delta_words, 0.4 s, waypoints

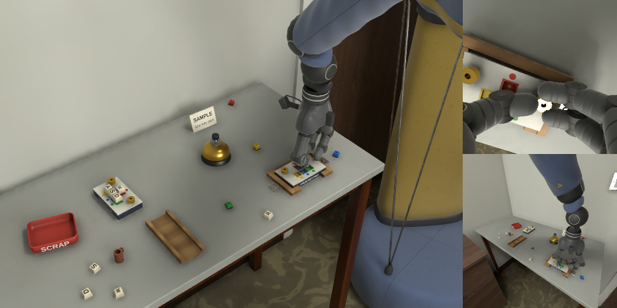R 186 895 1060, 0 100 1, 55 -1 83, 1, tips 0 -13 158, 15 7 159, -15 13 160. Camera 919, 0 64 77, 100 0 0

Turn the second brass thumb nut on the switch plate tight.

R left 1 away 1 cw 45 tipleft 1 close 1t500503498i500498499m500495497
